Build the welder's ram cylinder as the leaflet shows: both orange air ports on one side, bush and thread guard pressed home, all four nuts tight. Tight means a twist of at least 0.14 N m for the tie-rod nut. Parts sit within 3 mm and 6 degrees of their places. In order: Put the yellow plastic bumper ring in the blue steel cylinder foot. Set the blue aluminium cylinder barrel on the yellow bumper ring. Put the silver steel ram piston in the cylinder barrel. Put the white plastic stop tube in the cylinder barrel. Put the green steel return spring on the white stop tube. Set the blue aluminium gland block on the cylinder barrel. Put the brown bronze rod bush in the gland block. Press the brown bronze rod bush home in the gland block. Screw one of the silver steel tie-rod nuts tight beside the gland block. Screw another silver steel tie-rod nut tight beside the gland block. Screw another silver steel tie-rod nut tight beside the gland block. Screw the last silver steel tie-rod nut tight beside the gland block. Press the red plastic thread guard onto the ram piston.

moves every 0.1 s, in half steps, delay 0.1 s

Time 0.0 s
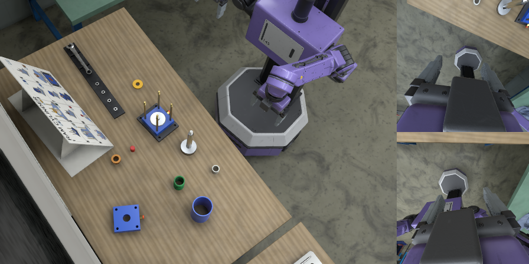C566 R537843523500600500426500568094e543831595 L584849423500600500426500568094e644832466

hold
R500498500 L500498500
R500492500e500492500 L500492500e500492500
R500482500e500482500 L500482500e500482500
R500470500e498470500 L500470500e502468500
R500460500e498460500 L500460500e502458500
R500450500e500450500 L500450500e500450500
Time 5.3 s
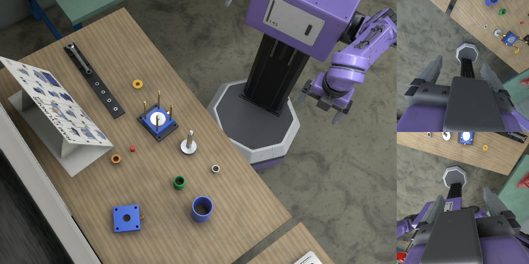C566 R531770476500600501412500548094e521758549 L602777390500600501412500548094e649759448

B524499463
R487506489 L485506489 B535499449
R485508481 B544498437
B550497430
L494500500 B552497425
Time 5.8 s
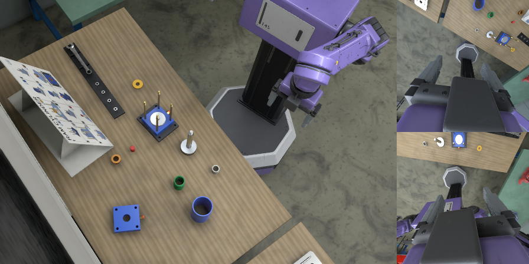C566 R515770479500600500421500562094e515758553 L570776383500600500421500562094e622759429

B551497428
B547497433
B541498441
B532498454
B522499470
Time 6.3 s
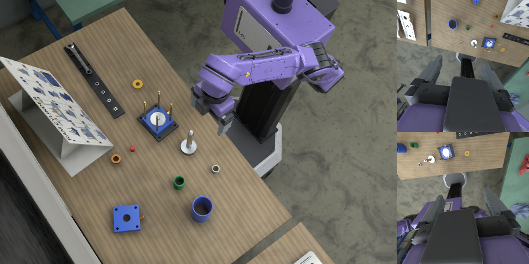C566 R492770488500600500437500578094e511758557 L524776381500600500437500578094e591760415

L510498503 B510499487
R512496503 L514494505
hold
L510496501
R498500498
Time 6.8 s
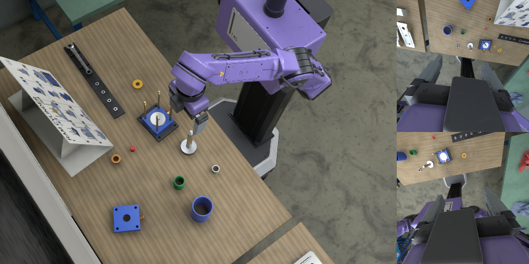C566 R489770490500600500441500581094e509758558 L515776382500600500441500581094e582759412

hold
hold
hold
hold
hold
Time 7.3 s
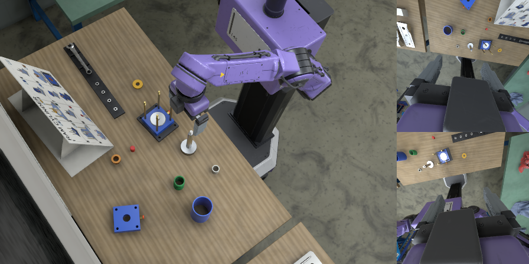C566 R488770489500600500441500581094e509758558 L514776381500600500441500581094e582759412

hold
hold
hold
R498524500 B500500500
R496550500500498500496
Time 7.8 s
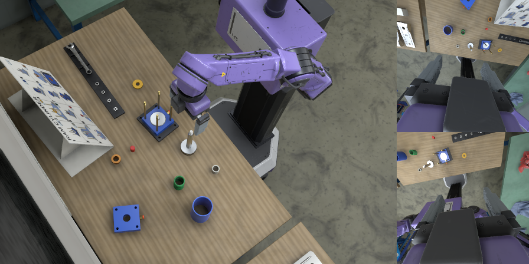C566 R488770489500600500441500581094e509759559 L514776381500600500441500581094e582759412

R492590500
R486618499500496500497e424574534
R482640497e420586534
R480646497500496500500e426590532
R482648497e436588528
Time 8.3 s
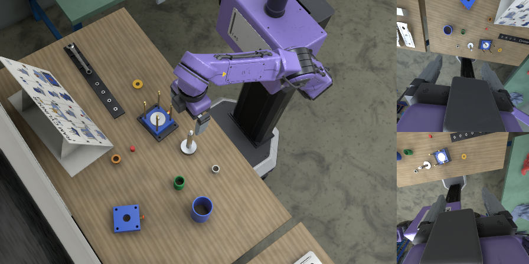C566 R486791489500600500440500580087e495772565 L514776381500600500441500581094e582760412

R486650497498496500495
R486650497498496500500
R486650497498496500500
R484650497500496500500e469574516
R484650497500496500495e471576514
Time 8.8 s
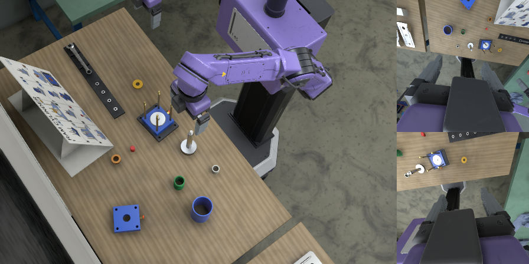C566 R482822488500600500438500578082e486789570 L514776381500600500441500581094e582759412

R484650497500494500500
R484650497
R484650497
R484650497500496500495
R484652497
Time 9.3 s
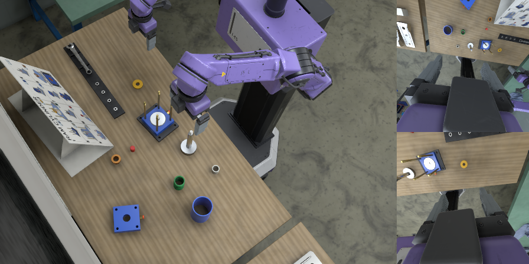C566 R479853488500600500436500577072e482801571 L514776381500600500441500581094e582759412

R482652497500496500500e484552495
R482652497498496502500e485554489
R482650499498496502495e485552485
R484650499498496502500e485548481
R484650499500496500500e482546469
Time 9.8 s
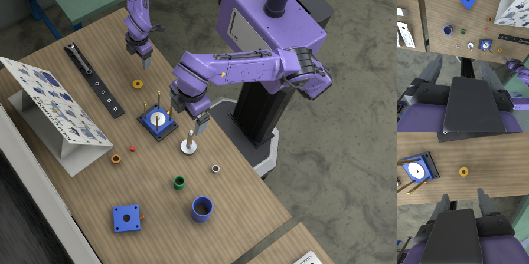C566 R476884487500600500434500575067e478812568 L514776381500600500441500581094e582759412

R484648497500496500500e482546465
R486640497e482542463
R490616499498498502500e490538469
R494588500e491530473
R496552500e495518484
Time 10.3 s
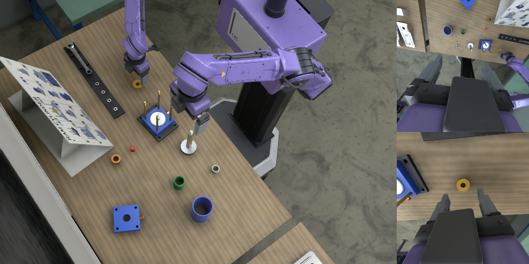C566 R473912487501600501432500573067e475820561 L514776381500600500441500581094e582759412

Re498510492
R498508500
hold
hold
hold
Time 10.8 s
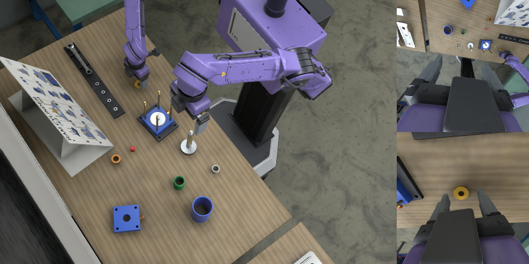C566 R473917487500600500432500573067e475821560 L514776381500600500441500581094e582759412

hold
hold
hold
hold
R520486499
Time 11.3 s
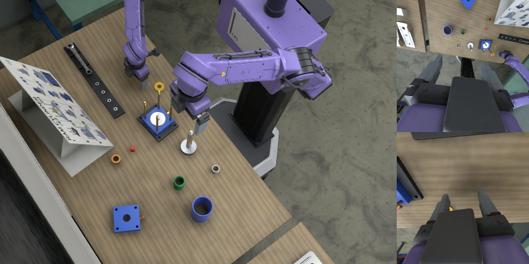C566 R473917487500600500432500573067e475821560 L514776381500600500441500581094e583759412

R542476496
R560472495
R566480496
R554502497
R536524498
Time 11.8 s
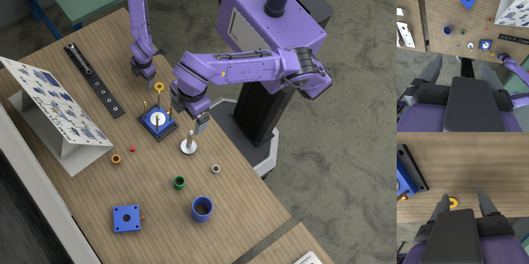C566 R482913486500600500432500573067e475820560 L514776381500600500441500581094e583759412

R518528497
hold
hold
hold
hold
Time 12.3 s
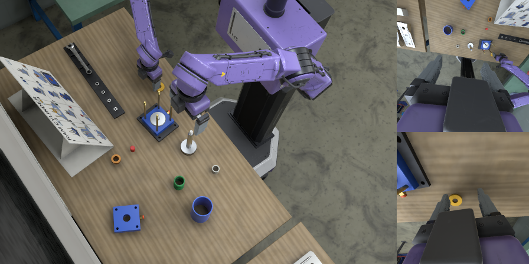C566 R485916486500600500432500573067e474821558 L514776381500600500441500581094e582759412

hold
hold
hold
R516486501
R534474500e502498504
R550472499
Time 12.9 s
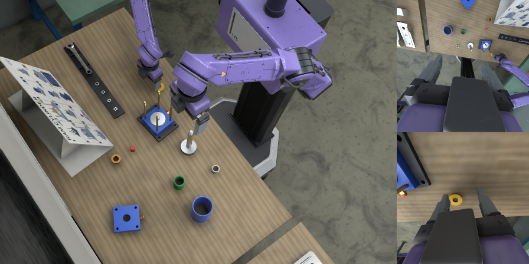C566 R487915486500600500432500573067e474820559 L514776381500600500441500581094e583759412

R552482497
R540506496
R526526497
R512528499
hold
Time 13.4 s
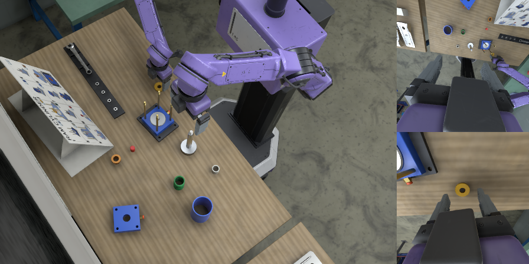C566 R495916485500600500432500573067e473821556 L514776381500600500441500581094e582759412

hold
hold
hold
hold
hold
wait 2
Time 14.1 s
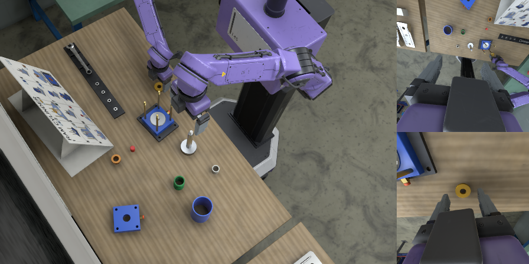C566 R495916485500600500432500573067e473822556 L514776381500600500441500581094e582759412

R500514500
R500530500
R500540500
R500540500
R500528500
hold
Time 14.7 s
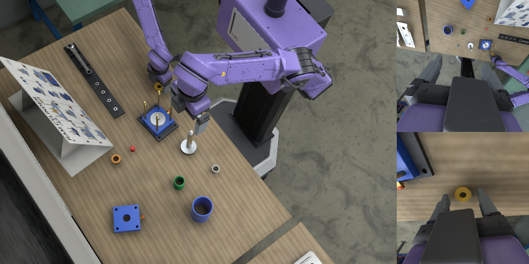C566 R494922485500600500432500573067e473824553 L514776381500600500441500581094e582759412

hold
hold
hold
R500500500500500500460
R500500500500500500460
